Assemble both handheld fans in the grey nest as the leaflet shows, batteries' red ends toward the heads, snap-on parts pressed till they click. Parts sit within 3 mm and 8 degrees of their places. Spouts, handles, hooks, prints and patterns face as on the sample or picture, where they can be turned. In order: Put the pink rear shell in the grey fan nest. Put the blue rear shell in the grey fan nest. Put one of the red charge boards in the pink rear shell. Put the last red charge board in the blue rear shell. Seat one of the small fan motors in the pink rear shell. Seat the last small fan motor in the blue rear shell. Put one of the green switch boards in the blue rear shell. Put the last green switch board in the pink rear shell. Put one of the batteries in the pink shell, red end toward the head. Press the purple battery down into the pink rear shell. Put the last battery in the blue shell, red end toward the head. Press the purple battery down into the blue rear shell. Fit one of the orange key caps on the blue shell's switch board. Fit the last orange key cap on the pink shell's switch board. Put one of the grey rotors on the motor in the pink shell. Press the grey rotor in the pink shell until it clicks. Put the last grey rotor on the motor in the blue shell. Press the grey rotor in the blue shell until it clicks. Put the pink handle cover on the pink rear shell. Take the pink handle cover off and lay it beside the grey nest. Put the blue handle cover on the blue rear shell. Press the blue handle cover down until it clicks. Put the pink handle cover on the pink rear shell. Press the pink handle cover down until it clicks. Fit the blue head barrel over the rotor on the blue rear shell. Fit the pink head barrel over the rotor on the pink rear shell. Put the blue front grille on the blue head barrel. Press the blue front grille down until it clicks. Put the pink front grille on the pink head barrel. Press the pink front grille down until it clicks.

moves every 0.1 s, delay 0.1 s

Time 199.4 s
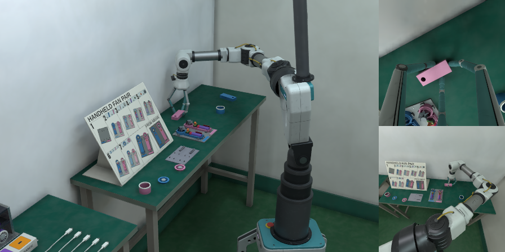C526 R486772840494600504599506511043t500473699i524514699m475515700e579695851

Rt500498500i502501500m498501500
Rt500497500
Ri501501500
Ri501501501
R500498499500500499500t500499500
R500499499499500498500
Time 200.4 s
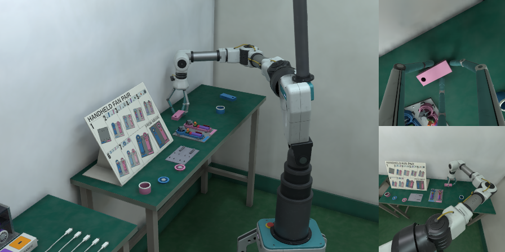C526 R486772840497600501599502511050t500469699i527515700m473516700e576696850

R500499499499500498500
hold
hold
R501498499
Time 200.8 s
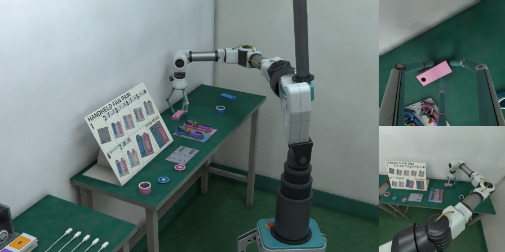C526 R486772840500600500599500511050t500469699i527516700m473516700e575696850

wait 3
R502499498
hold
R502499497
hold
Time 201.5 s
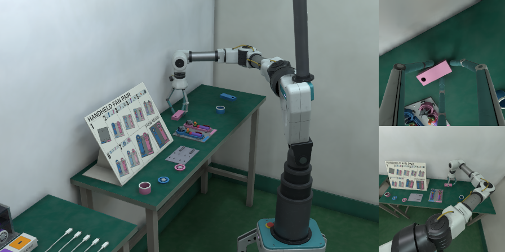C526 R486772840500600500599500511050t500469699i527516700m473516700e575696850

R501498498
hold
Rt500504500i495498500m504497500
hold
Rt500504500i495497500m504497500
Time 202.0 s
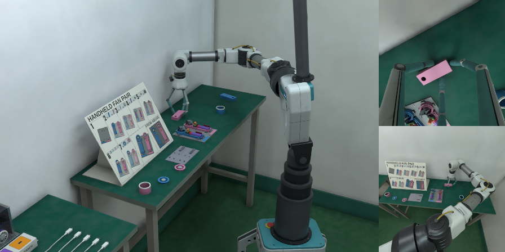C526 R486772840500600500599500511044t500471699i525514700m475514700e575696850

Rt500504500i500499500m501500500
Rt500503499i495497498m505497498
Rt500507498i489494497m511494497
Rt500510497i485491495m515491495
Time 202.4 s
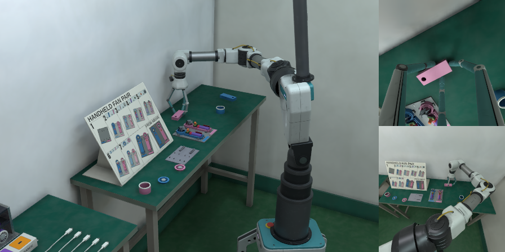C526 R486772840500600500599500511041t500473699i523513699m477514699e575696850

Ri486492496
Ri487493496
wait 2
R501494499m513491496
R502487498500501500500
R505476493500506500500
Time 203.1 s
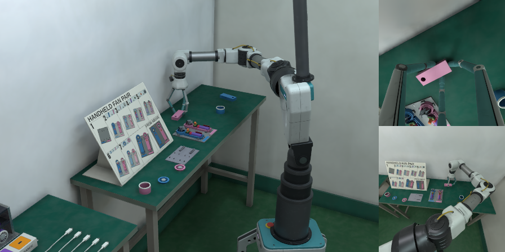C526 R486771840500600500599500511038t500474699i522513699m478513699e575696850

R510467486500512500500
R518466474500523500500
R525470463500533500500
R531479455500542500500
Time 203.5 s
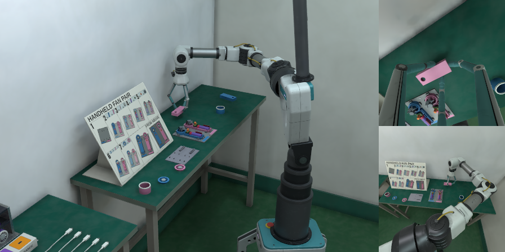C526 R489762835500600500600500495038t500474699i522513699m478513699e578693851

R535486450500547500500
R537492447499550499500
R538494446499551499500
R538495446499551499500
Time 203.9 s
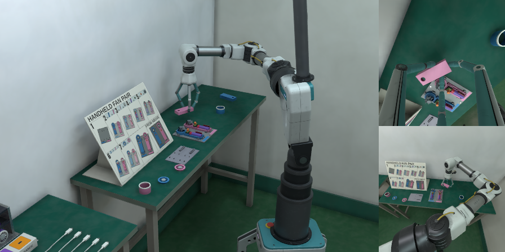C526 R500758819499600501584501446038t500474699i522513699m478513699e583692852

R538495446499551500500
R537495446499551500500
R536496448499549499500
R531499455499543499500
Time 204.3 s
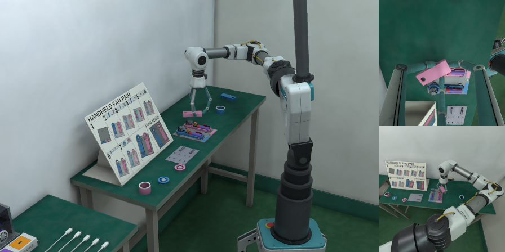C526 R512757801499600500542501409038t500474699i522513699m478513699e584691852

R525503463500535499500
R517510475500524499500
R511516485500514500500
R505517493
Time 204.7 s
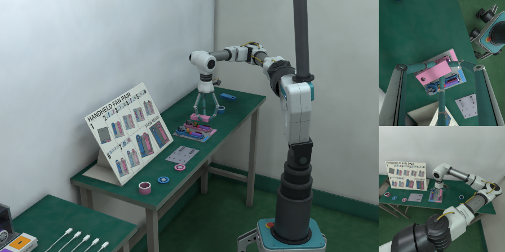C526 R519759790500600501506501400038t500474699i522513699m478513699e582693852

R503514497499502500500
R502509498
R501505499
hold
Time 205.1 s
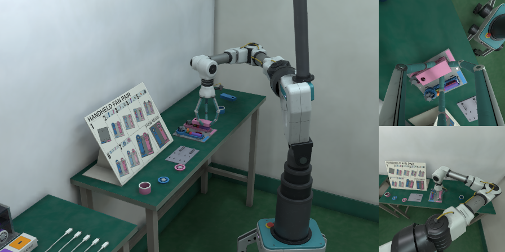C526 R520763789500600500503500400038t500474699i522513699m478513699e583693852

hold
hold
hold
R500500500
R500501500501500501500
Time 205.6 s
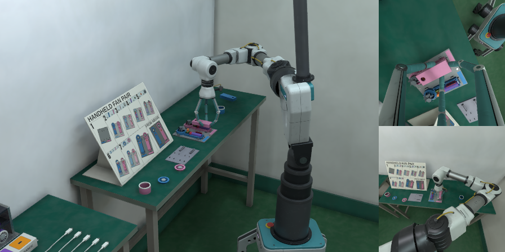C526 R520764789500600500503500400038t500474699i522513699m478513699e583693852

R500502500
R501504499
R501506499
R501507499
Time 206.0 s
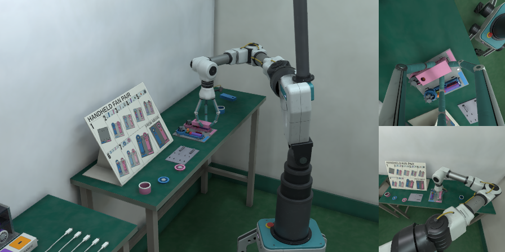C526 R520766790499600501503501400038t500474699i522513699m478513699e583694852

R501507499
R501506499
hold
hold
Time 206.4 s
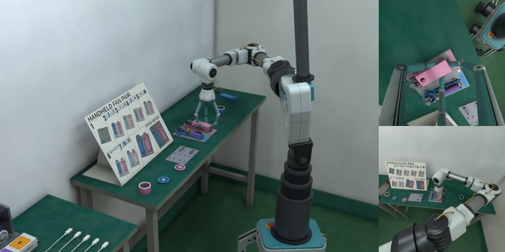C526 R520768789499600501503501400038t500474699i522513699m478513699e583694852

R501501499500500500500m512490496
hold
hold
R501499500t500507499i490495498m509493498
Rt500503499i497498499m503498499
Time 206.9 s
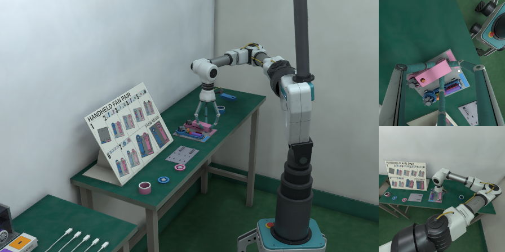C526 R520768789498600501503501400038t500474699i522513699m478513698e583694852

R501498499t500499500i501500500m499500500
Rt500499500i501501500m499500500
R501496499t500498500i501501499m499500500
R501494499t500499500
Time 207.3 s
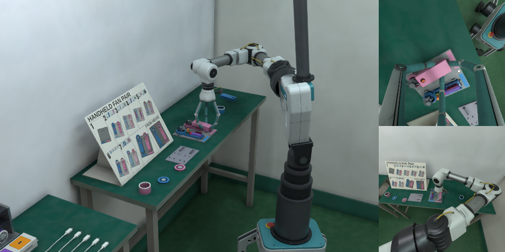C526 R520768789499600501503501400042t500472699i524514700m476514699e583694852

R500491499
R500489499
R500489499
R501490499
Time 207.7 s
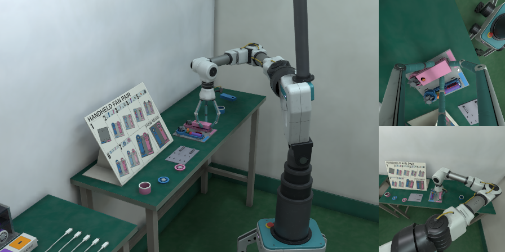C526 R520765790499600500503501400043t500471699i524514699m476514699e583693852

hold
hold
hold
hold
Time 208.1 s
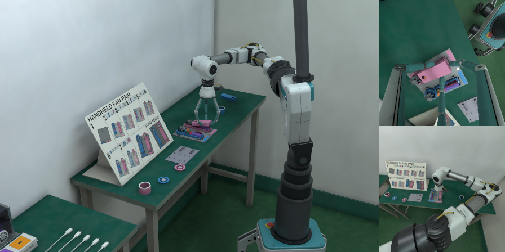C526 R520763790499600500503500400043t500471699i524514699m476514699e583693852

hold
R501497499
R501496499
R501494499
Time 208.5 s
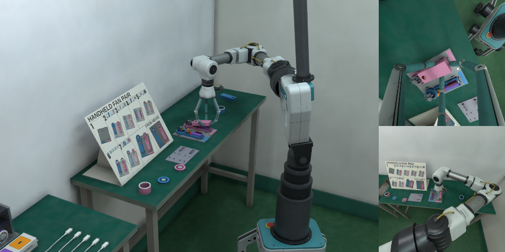C526 R520763790499600500503500400043t500471699i524514699m476514699e583693852

R501494499
hold
hold
hold
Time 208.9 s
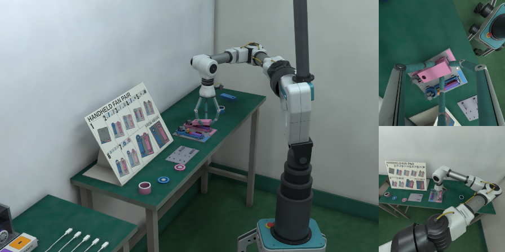C526 R520762790499600500503500400044t500471699i524514699m476514699e583693852

hold
Rt500503501i497498501m503498501
R501498499
Rt500499500m499500500
Rt500503499i496498499m504497499
Rt500508498i492495497m510494497
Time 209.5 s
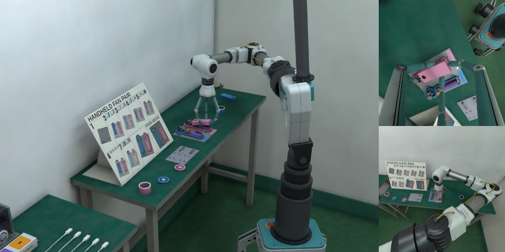C526 R520762790499600500503500400041t500472699i522513700m476513700e583693852

Rt500512497i487492495m515492495
Rm514492496
R501498499
hold
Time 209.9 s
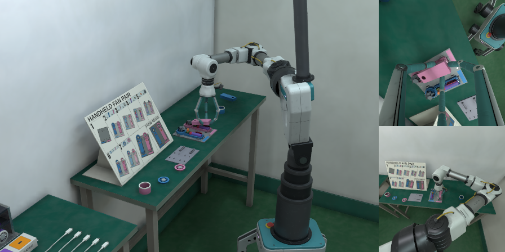C526 R520762790499600500503500400037t500474699i521512699m478513699e583693852

Ri488494497
hold
hold
R501493499
R501488499t500509498m513491496
